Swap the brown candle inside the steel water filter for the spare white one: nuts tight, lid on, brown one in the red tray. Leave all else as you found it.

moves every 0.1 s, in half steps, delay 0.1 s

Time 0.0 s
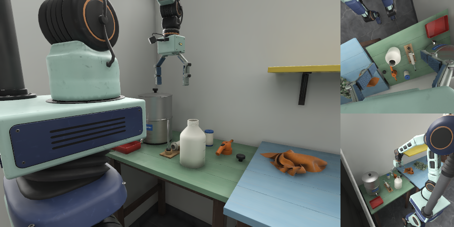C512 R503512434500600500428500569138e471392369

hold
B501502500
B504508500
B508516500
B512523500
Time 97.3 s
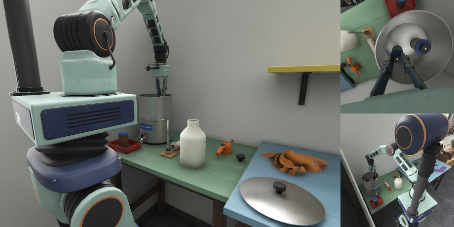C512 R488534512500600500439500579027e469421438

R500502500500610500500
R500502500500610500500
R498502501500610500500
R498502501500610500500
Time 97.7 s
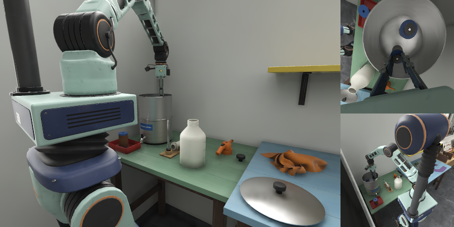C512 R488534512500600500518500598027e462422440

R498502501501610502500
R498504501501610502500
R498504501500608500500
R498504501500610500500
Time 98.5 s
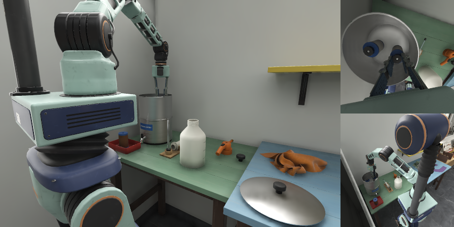C512 R489534512500600500598500478027e450425443

R498504501498534501500
R498504501500512500511
hold
hold
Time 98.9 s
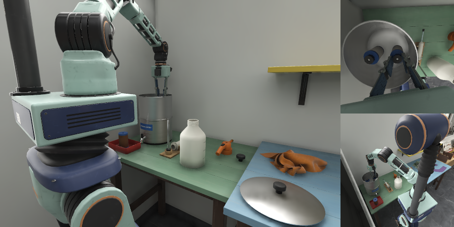C512 R488534512500600500593500463038e448425444

hold
hold
hold
R500500500500452500500
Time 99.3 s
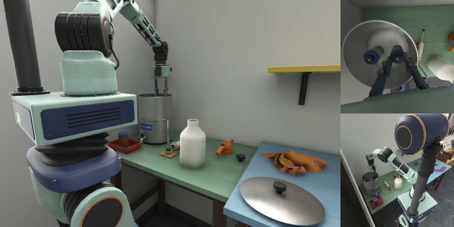C512 R488534512500600500593500463038e448425444

R502500499500406500500
R503498500500392500500
R501498502500390500500
R498498501500392500500
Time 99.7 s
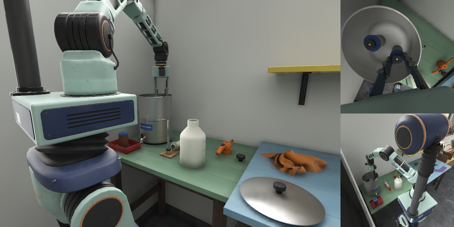C512 R489534512500600500593500538038e454423442

R500500500500390500500
R500500500500390500500
R500500500500390500500
R500498500500390500500
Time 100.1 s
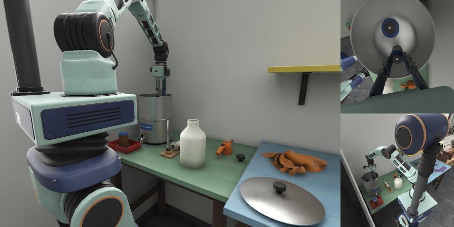C512 R488534512500600500534500594038e461422440

R500498500500390500500
R500500500500390500500
R499502498500392500500
R500500500500392500500
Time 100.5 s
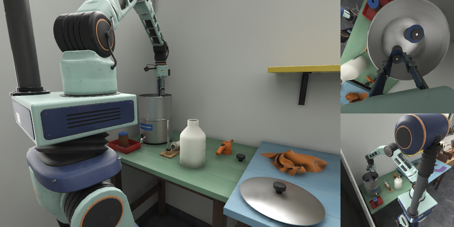C512 R488534512500600500452500588038e467421438

R500498500500392500500
R502500499500390500500
R502502499500394500500
R500500500500390500500e539506492
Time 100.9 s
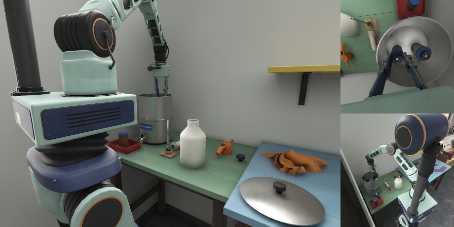C512 R488534512500600500403500524038e474422436

R500500500500392500500
R500500500500392500500
R500500500499392498500
R500500500499392498500
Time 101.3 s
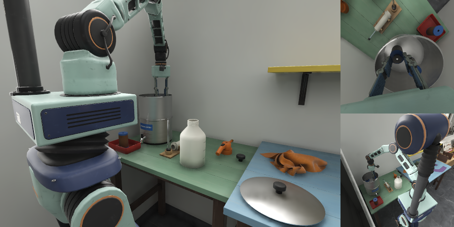C512 R488534512501600500417500444038e481423435

R500500500500390500500
R500500500500392500500
R500500500500392500500
R500500500500392500500
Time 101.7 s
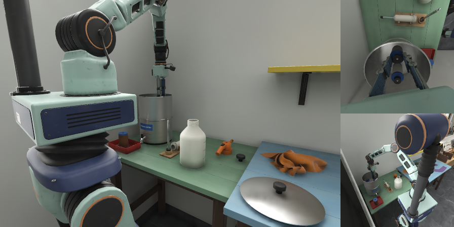C512 R488534512500600500485500401038e487425433

R500500500500390500500
R500500500500392500500
R500500500500390500500
R500500500500392500500
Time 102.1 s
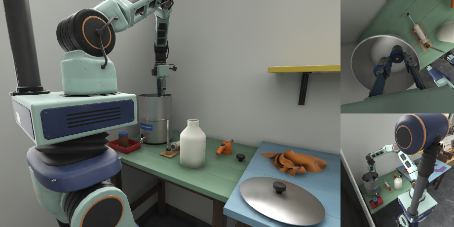C512 R488534512500600500564500423038e493429432

R500500500500394500500
R500500500500410500500
R500500500500434500500
R500500500500466500500
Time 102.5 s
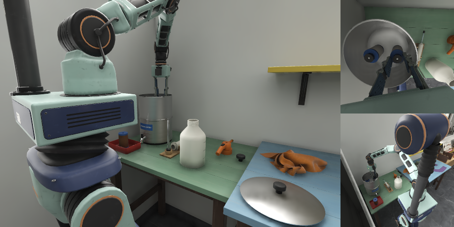C512 R488534512500600500598500479038e498432431

hold
R500500500
R500500500500502500462
hold
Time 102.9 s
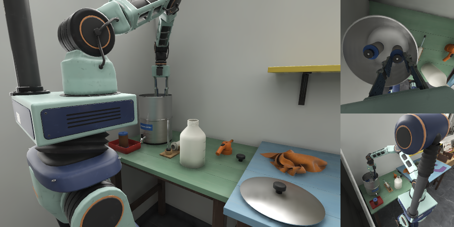C512 R488534512500600500599500483036e498432431

R500500500500500500500
hold
hold
hold
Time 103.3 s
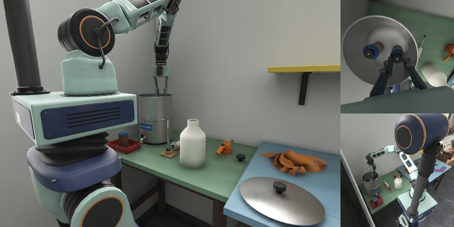C512 R488534512500600500599500483028e498432431

hold
hold
R500500500500546500500
R500500500500592500500e484486502
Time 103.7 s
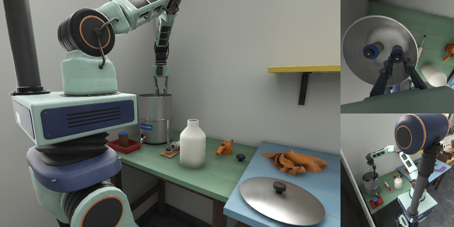C512 R488534512500600500595500470028e497431431

R500500500500608500500
R500500500500610500500
R500500500500610500500
R500500500500610500500
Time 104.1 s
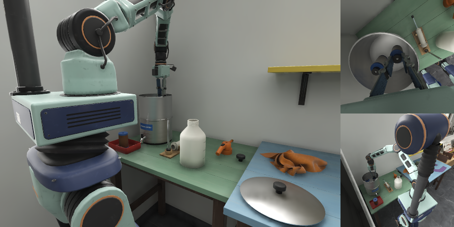C512 R488534512500600500543500410028e492428432

R500500500500612500500
R501500502500608500500
R501500502500608500500
R501500502500610500500
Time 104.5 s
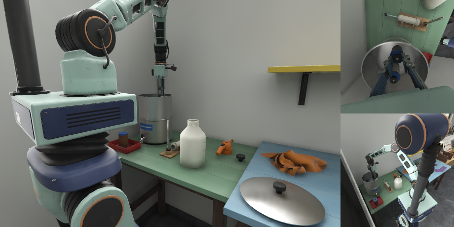C512 R488534512500600500461500408028e485425434

R501500502500610500500
R501500502500610500500
R501500502500608500500
R501500502500608500500
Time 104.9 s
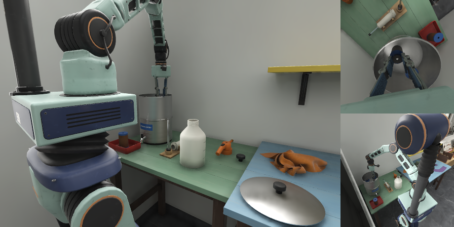C512 R488534512500600500405500468028e479422435

R501500502500608500500
R501500502500610500500
R503500500500610500500
R503502500500612500500
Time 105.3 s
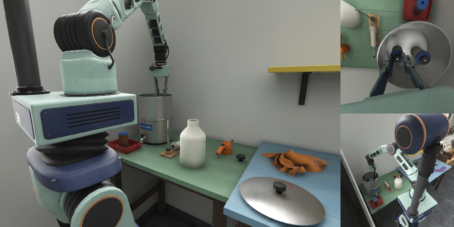C512 R488534512500600500412500548028e472421437

R503502500500610500500
R503502500500610500500
R503502500500608500500
R503502500500610500500
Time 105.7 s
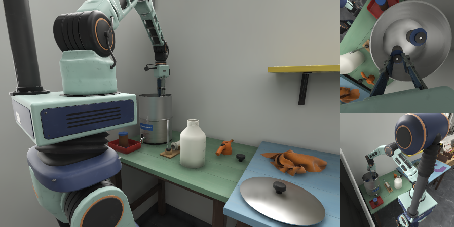C512 R488534512500600500476500597028e465421439

R503502500500612500500
R503502500500606500500
R503502500500584500500
R503502500500564500500
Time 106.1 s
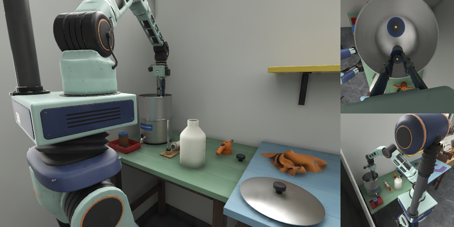C512 R488534512500600500550500586028e460422440

R503502500500556500500
R503502500500552500500
R503502500500552500500
R503502500500554500500
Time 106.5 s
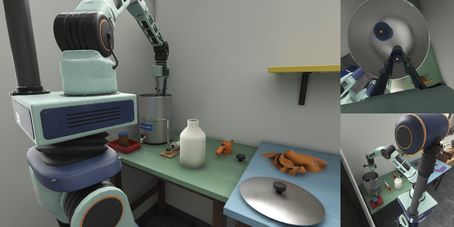C512 R489534512499600500581500558028e457422441

R503502500500552500500
R503502500498552501500
R501502502497554500500
R503502500499550498500
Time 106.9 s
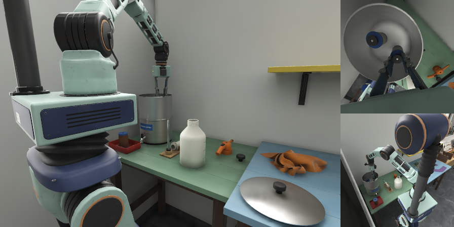C512 R489534512499600500598501521028e453424442

R503502500500530500500
hold
hold
R503502500500518500500
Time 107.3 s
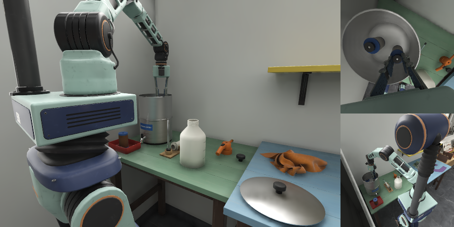C512 R489534512499600500600501508027e452424443

R503502500500532500500
R503502500500524500500
hold
R502502499500504500500
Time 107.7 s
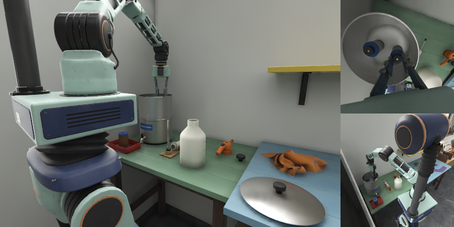C512 R489534512499600500600501494027e451424443

hold
R502502499500504500517
hold
hold
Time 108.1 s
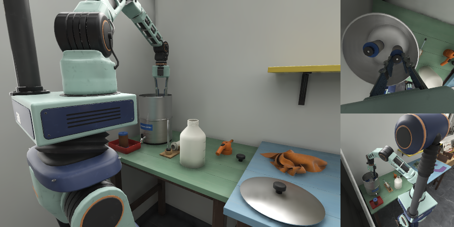C512 R489534512500600501600501492037e451424443

hold
R498494501
R500464500
R504430495500502500510
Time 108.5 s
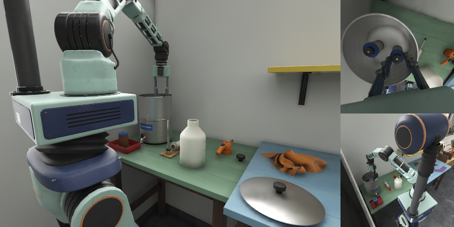C512 R489531512500600500600501492044e451423442

R515416472500504500500
R528422450
R543448430500504500500
R553478416497504500500
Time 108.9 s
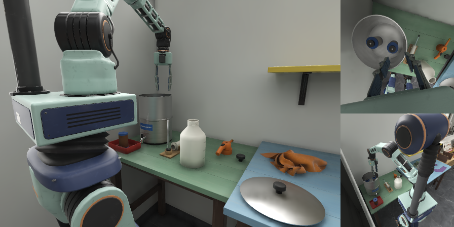C512 R495515502500600501599500489054e452412432

R556500409497504500500
R559514407
R557522408500504500500
R557528411
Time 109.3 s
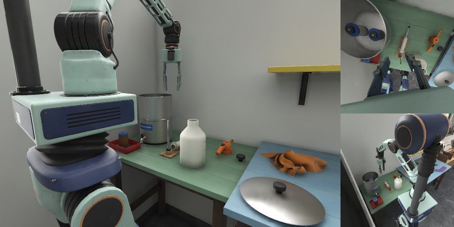C512 R507517482500600501599500486054e456405423

R557530411497504500500
R555528412497504500500
R555528412500504500500
R555530412500504500500
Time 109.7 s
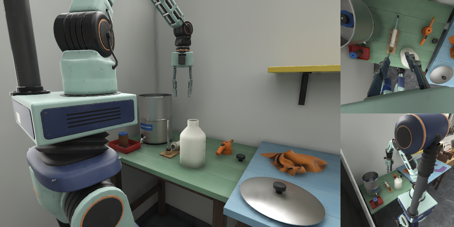C512 R519524462500600501599501483054e462402418

R557530411
R555530412499504498500
R555530412
R555530412500504500500
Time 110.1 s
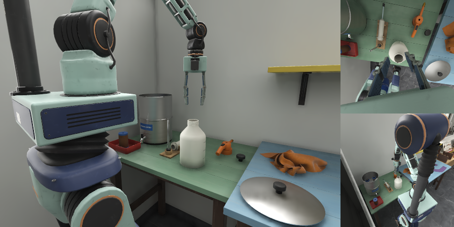C512 R531531442500600501598500481054e471402414

R555528412500504500500
R556528409499504498500
R555530412499504498500
R557530411
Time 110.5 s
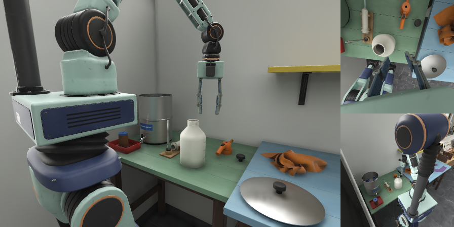C512 R543537422500600501597501478054e482404411

R557528411499504498500
R556528409
R555530412500504500500
R555530412500504500500
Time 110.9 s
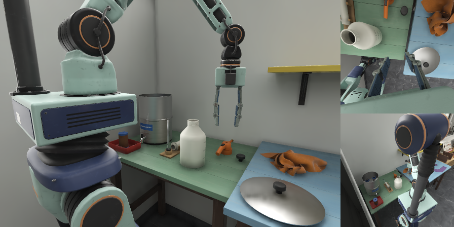C512 R555543402499600501597501475054e495409406

R556530409499504498500e561528462
R555530412499504498500
R555534412499504498500
R555538412499504498500
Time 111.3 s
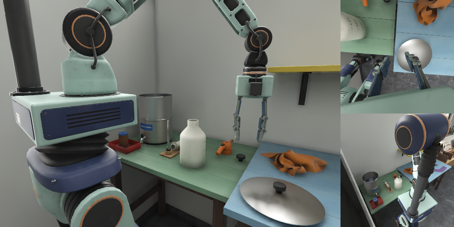C512 R567551382499600500596501472054e509416398

R551544417
R549550421499504498500
R535556443
R522556465500504497500
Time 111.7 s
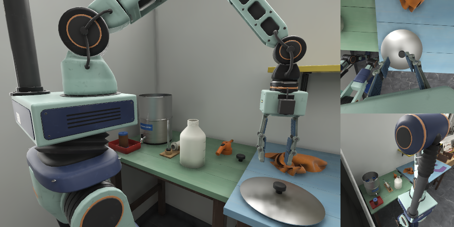C512 R577562365499600500595501470054e522427389

R510536483
R504512495
hold
R500498503500500500500
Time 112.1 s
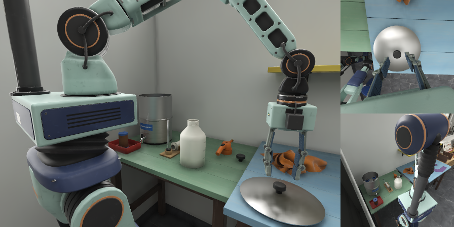C512 R578566363500600500595500469054e524431387

R500500500
hold
R500504500
R500522500
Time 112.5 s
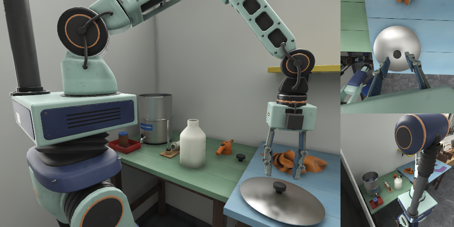C512 R578567363500600500595500469054e524431387

R500542500
R500548500
R500540500
R499526498
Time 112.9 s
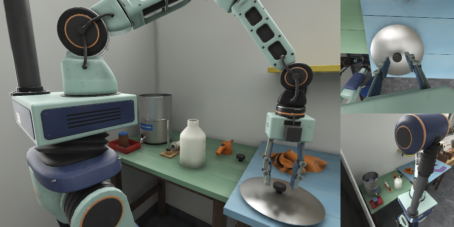C512 R578576363500600500595501469054e528437386

R500512500
R500504500
hold
R500500500500500500460
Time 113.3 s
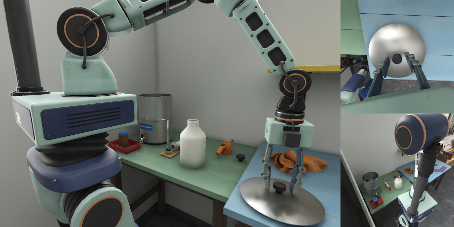C512 R578578363500600500595500469054e529438386

R500500500500500500460
R500500500500500500460
hold
hold
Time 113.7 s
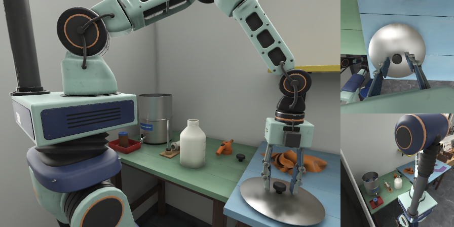C512 R578578363500600500595500469053e529438386

hold
R500500500500500500460
R500500500500500500469
hold
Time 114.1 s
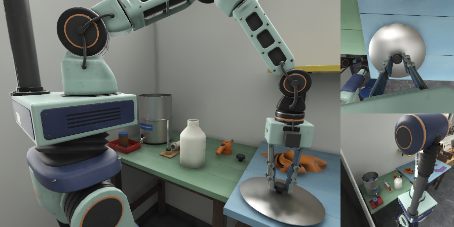C512 R578578363500600500595500469031e529438386

hold
hold
hold
R500462500500488500500
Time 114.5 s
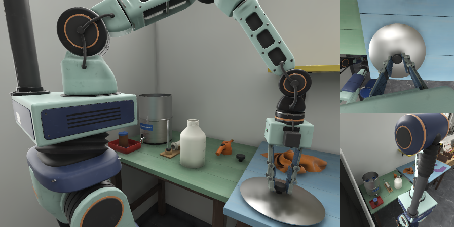C512 R578578363500600500595500469030e529438386

R500424500500478500500
R498396501500474500500
R495392506500474500500
R487392519498474501500
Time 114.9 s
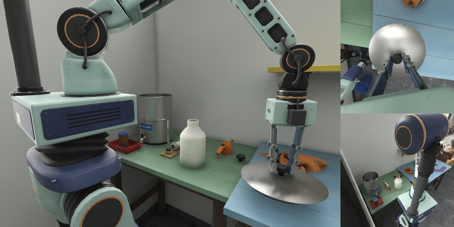C512 R577558364500600500599500487030e520424386

R478398535498474501500
R465410552498474501500
R458426565501474502500
R450438578501474502500
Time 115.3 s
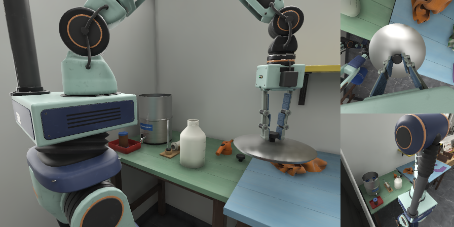C512 R570538374500600500600500507030e505410390

R446452583500474500500
R443464589500474500500
R443472589501474502500
R442476591501474502500
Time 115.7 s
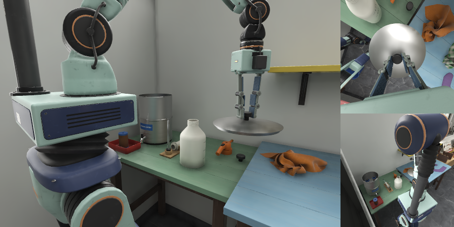C512 R558529394500600500596500527030e491402395

R442480591501476502500
R440480592500474500500
R440480592500474500500
R438480593501474502500
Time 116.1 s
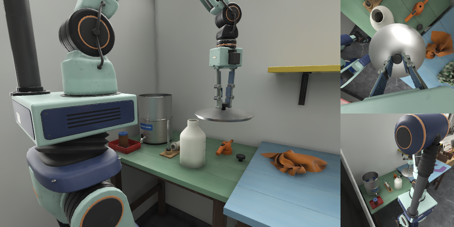C512 R546525414501600500589500545030e480397397

R438480593501474502500
R442480591501474502500
R440480592501474502500
R440480592500474500500
